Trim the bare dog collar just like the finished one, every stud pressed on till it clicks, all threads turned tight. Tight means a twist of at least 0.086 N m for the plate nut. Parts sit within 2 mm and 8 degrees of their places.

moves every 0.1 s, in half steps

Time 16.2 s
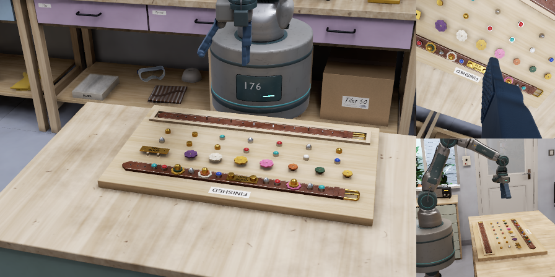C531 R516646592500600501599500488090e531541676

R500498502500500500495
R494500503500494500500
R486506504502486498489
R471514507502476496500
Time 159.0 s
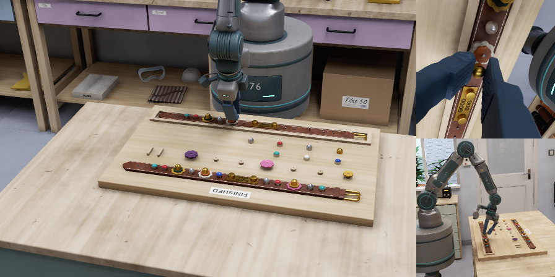C531 R512704633509594532526467591014e519557653

hold
R502498501
hold
hold
R495506512
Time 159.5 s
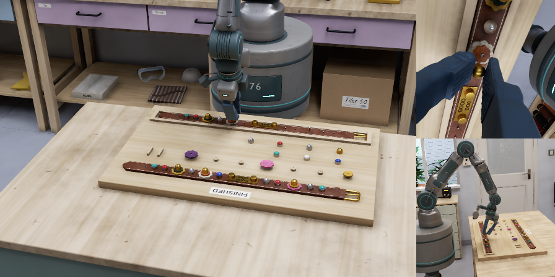C531 R513704633509594532526467591014e519557653

R489514522
R489518520
R494514510
R499512504
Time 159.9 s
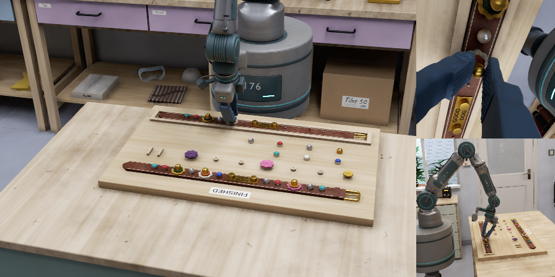C531 R511707636509594532526467591014e517559652

R501510504
R501506502
hold
hold
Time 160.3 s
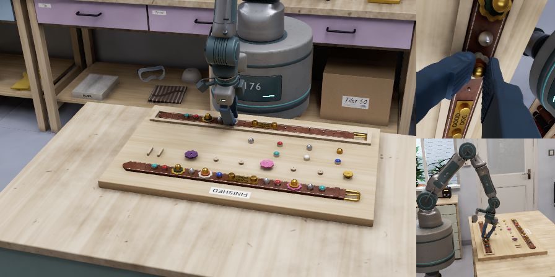C531 R511708636509594532526467591014e517560651

hold
R502498501500500500503
hold
R503492503498500501500
R501482504492500502500
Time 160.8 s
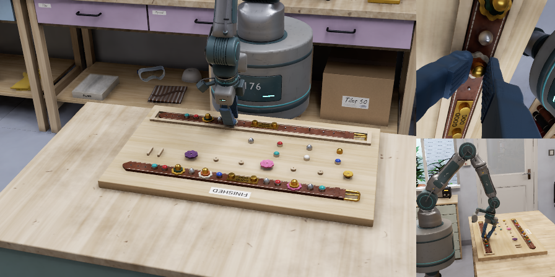C531 R511708636509594532526467591017e517560651

R500476500488502503500
R497476490483502505500
R495486483487500504500
R495494481
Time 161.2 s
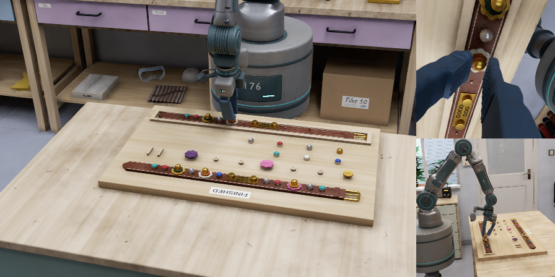C531 R510704634507597522527477593017e518555656

R496506485498500501500
R498514494
R501522502
R502530508
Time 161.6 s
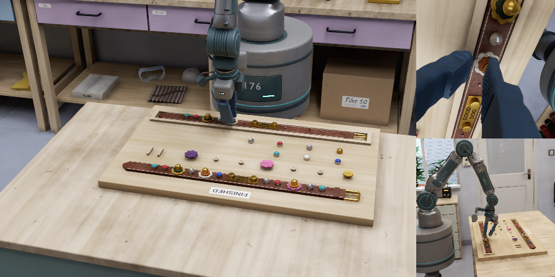C531 R510706632506597522527477594017e518556655

R504536507
hold
hold
R504514505
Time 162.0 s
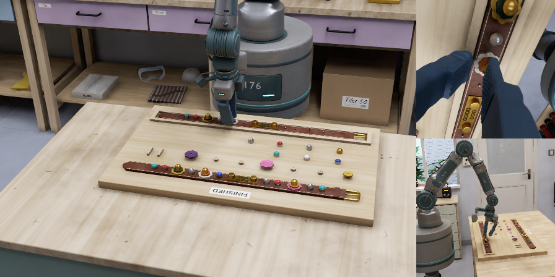C531 R510706632507597522527477593017e517557654

R504496505496500501522
R506488523488500503500
R511486540483500505500
R510498537485500504500
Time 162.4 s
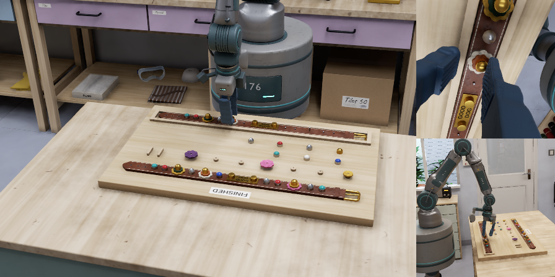C531 R511705635505599516527483595040e519553659

R504516515
R500526500
R499522498
R501510498
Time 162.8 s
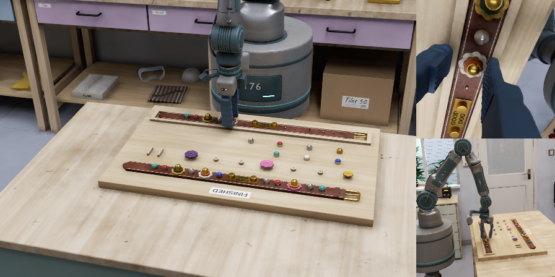C531 R511709637504599513527486595039e518555657

R501502496
R498498494
hold
hold
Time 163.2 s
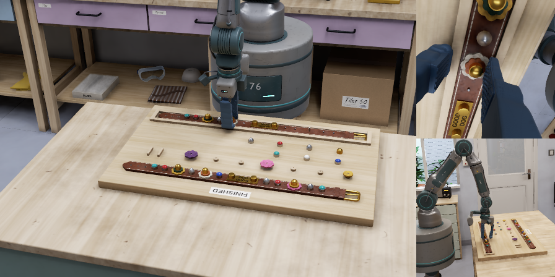C531 R511709636504599513527486595039e518555656

R499498502
hold
hold
R502498506
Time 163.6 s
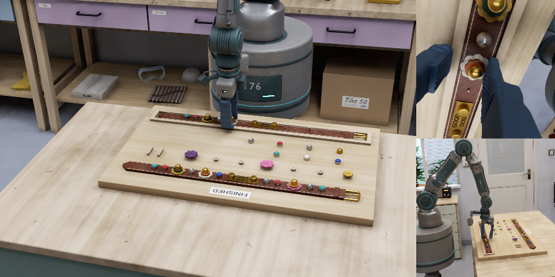C531 R510709636504599513527486595039e517555656

R503496510
R503482510
R504468505
R510458493
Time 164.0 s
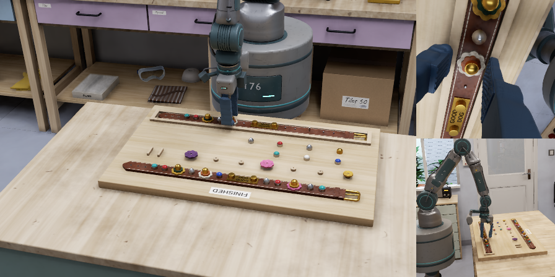C531 R511707637504599513527486595039e518553659

R518460482
R514474484
hold
R501498502
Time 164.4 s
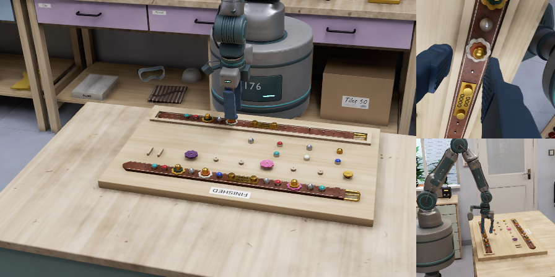C531 R513701634504599513527486595039e521550662

hold
hold
R509498495500498500500
R519496486502494499496
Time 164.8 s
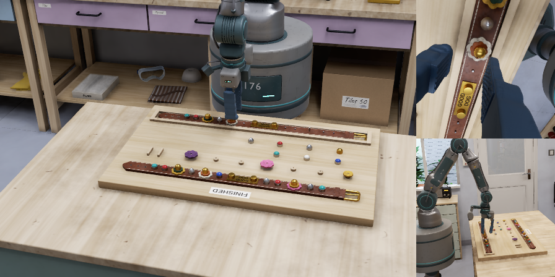C531 R514701634504599513527486595039e522550662

R536496473504492501500
R550496462506490500493
R568498448506488499500
R576496439504488499497
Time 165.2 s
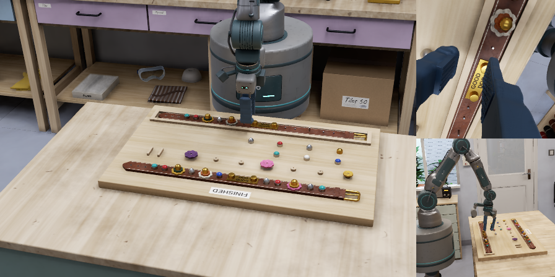C531 R524701625503598518519482596029e528552657

R583498436504490499500
R584498436506490499497
R585498435506490497500
R581498433504488497500
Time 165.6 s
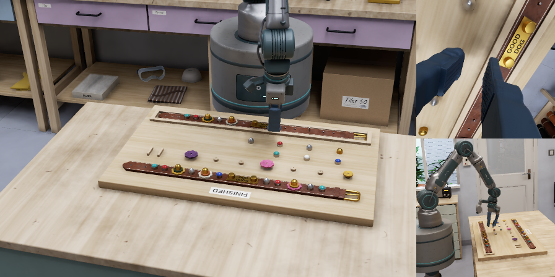C531 R541701612501598522512478597026e538557650

R581498435504488498500
R582498435504488498495
R583498435504490498500
R582498435504490498500
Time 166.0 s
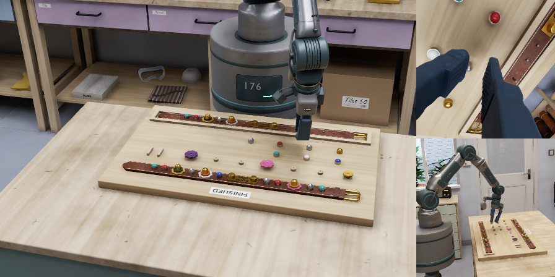C531 R557701598500597526505474597021e548565644

R581498435504490498500
R578498436504488498500
R570502444506488498500
R561508453506490498500
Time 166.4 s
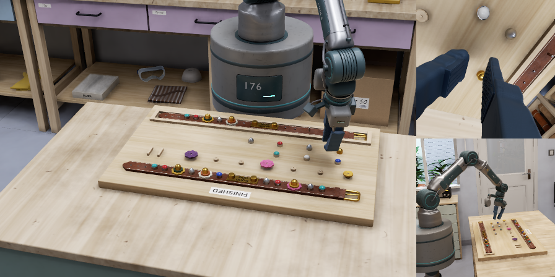C531 R573702585498595530497470595021e557575637

R545512464504490498500
R531514476502490498500
R517512487502490498500
R509510493502494500500
